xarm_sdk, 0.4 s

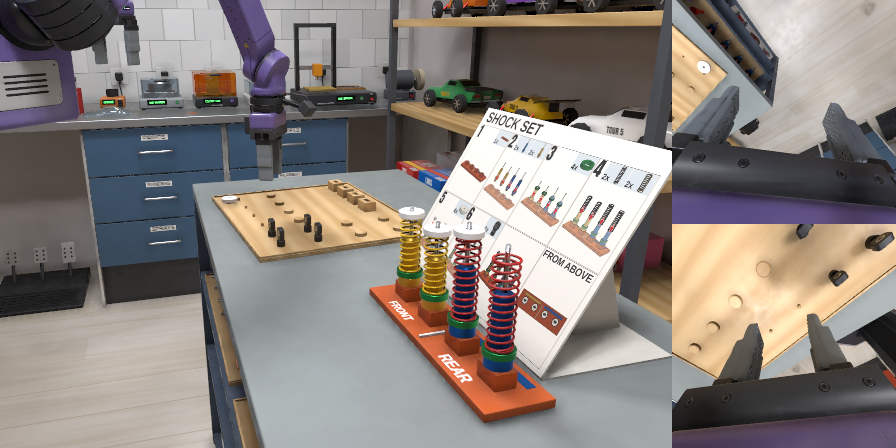R 498 -245 939, 0 0 -100, -95 -32 0, 50. L 490 166 1153, 0 0 -100, 0 100 0, 94. Base. Camera -474 -966 1220, 82 48 -31, 50 -86 0
right.set_servo_cartesian([498.2, -244.8, 939.4, 179.9, -0.2, -71.3])
right.set_gripper_position(455)
left.set_servo_cartesian([489.8, 165.7, 1153.2, 180.0, 0.0, 180.0])
left.set_gripper_position(850)
base.move(0.0, 0.0, 0.0)

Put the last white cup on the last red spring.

right.set_servo_cartesian([542.9, -140.8, 916.1, 180.4, 0.2, -51.7])
left.set_servo_cartesian([489.9, 165.5, 1153.2, 180.0, 0.0, 180.0])
base.move(-0.2, 0.0, 0.0)
